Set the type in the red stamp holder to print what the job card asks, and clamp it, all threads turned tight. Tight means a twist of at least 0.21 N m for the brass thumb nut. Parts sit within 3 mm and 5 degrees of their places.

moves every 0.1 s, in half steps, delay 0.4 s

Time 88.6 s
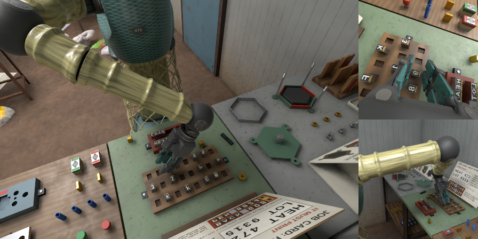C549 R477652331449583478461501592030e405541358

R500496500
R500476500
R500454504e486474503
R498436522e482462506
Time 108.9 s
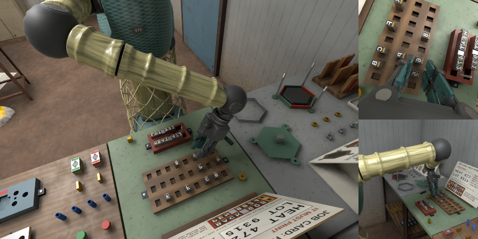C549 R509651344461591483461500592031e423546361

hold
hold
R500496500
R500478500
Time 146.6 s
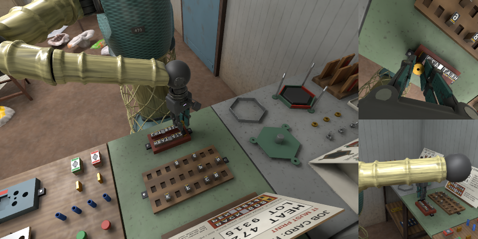C549 R491646374500600499425500434023e378553355

R500514500
R500516500
R500512500
R500512500
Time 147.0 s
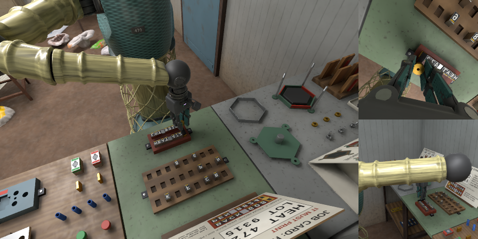C549 R491645374500600499425500434023e378553355

hold
hold
R500504500
R498490500e496502500
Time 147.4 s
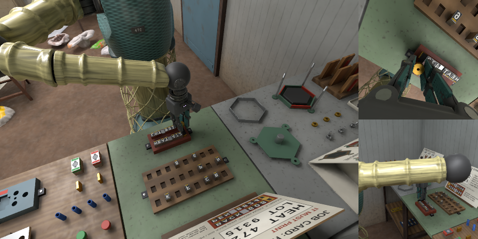C549 R491647374501600499425500434023e378554355

R498480502
R500486502
R502492500
hold
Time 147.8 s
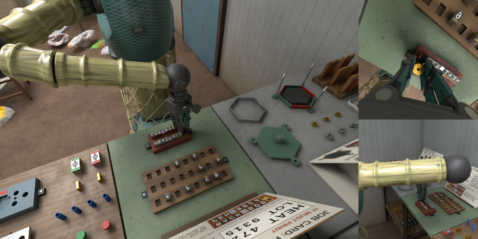C549 R491649373500600499425500434023e378554355

hold
hold
R500502500
R502506500
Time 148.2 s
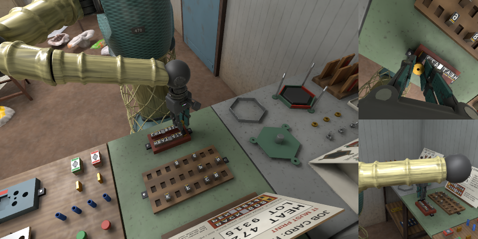C549 R491645374500600499425500434023e377553355

R502508500
R500510500
R500510500
R500510500
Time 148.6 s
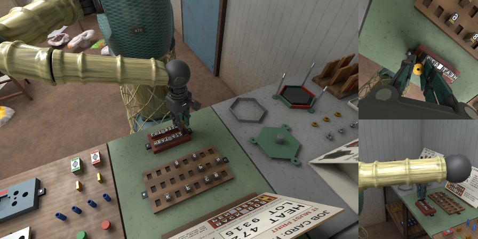C549 R491646374500600499425500434023e377553355

R500508502
hold
hold
hold
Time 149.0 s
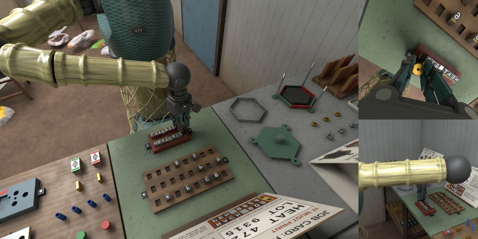C549 R491648373500600499425500434023e378555355

R500500500500524500500
R500500500500550500500
R500500500500574500500
R500500500500592500500e500504500
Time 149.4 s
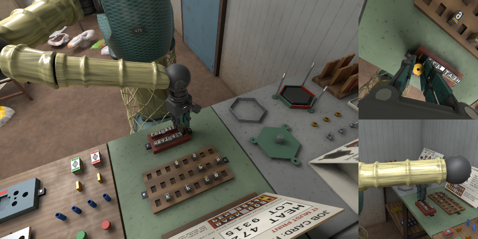C549 R492649373500600499425500434023e378555355

R500498502500600500500
R500498502500600498500e498506500
R500500500500600498500
R500500500500600500500
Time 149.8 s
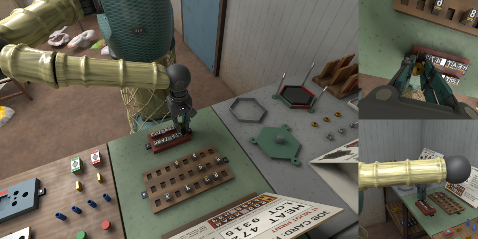C549 R492649373500600499404500472023e378555355

R500500500500600500500e496506498
R500500502500602500500
R500500502500602498500
R500500500500600498500
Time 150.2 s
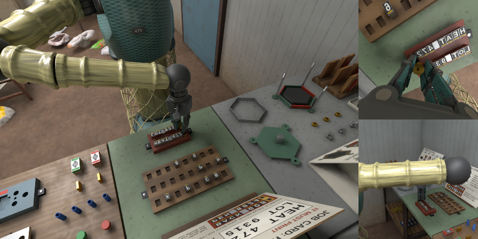C549 R492649373501600499412501547023e378556355

R500498500500600500500e498506500
R500500500500600500500
R500500500500602500500
R500498502500600500500e500500500
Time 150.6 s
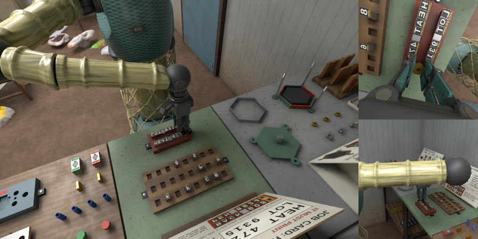C549 R492649373501600499470501595023e378556355

R500498502500602500500
R500496502500602500500e498504500
R500496502500600500500
R500496502500600500500e494506499
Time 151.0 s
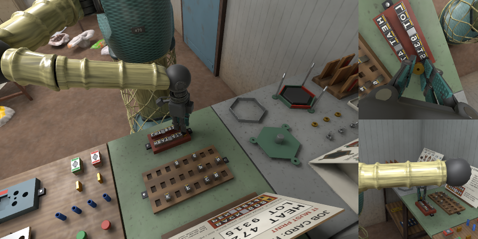C549 R492649373500600500545500589023e378557355

R500498502500600500500
R500498502500602500500
R500498502500602500500
R500498502500600500500e498506500
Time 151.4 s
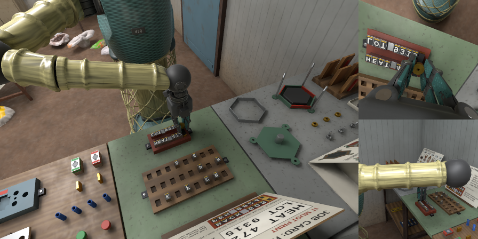C549 R492649373500600500594500533023e377558355

R500496502498598500500
R500496502498584500500
R500498502500562500500e498506500
R500498502500536500500
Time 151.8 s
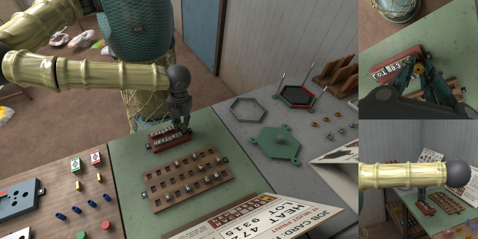C549 R492649373500600500591500458023e377559355

hold
hold
hold
R500498502500500500513
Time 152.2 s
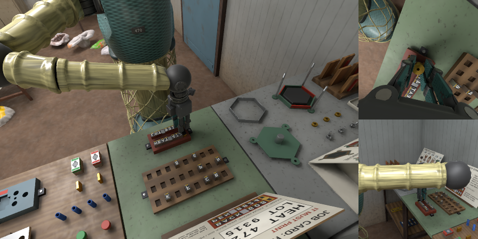C549 R492649373500600500554500416023e377560355

hold
hold
hold
R500500500500498500500
R500500500500480500500
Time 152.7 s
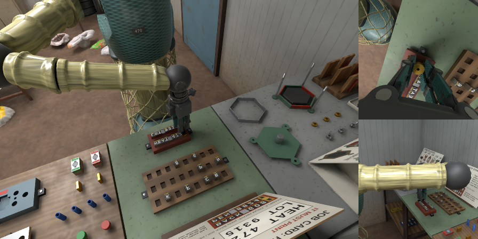C549 R492649373500600500552500415023e377560355

R500500500500456500500
R500498500500428500500
R500498500500410500500e500498500
R500500500500402500500
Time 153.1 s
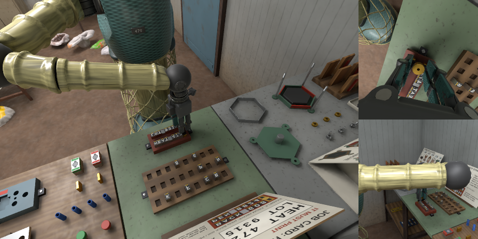C549 R492649374500600500554500416036e377560355

R500500500500398500500
R500500500500400500500e500496500
R500498500500402500500
R500498500500400500500e498502500
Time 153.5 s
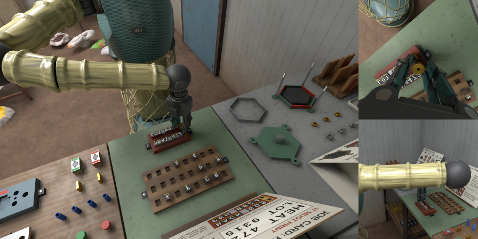C549 R492649374500600500591500459036e377559355

R500500502500398500500
R500500502500400500500
R502498500500400500500e500494500
R500498500500400500500
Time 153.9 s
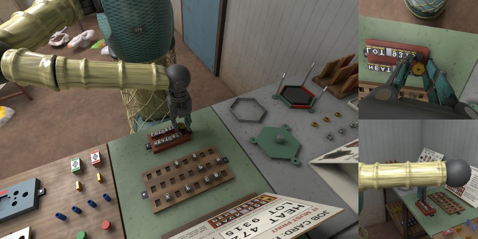C549 R491649373500600499594500534036e377558355

R500500500500400500500
R500500500500398500500e500500500
R500500502500398502500
R500500500500400502500
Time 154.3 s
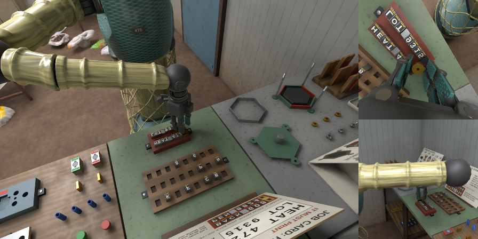C549 R492649374501600500543500590036e377558355

R502500500500400500500e500500500
R500500502500400500500
R500500500500400500500
R500498500500400500500e500498500
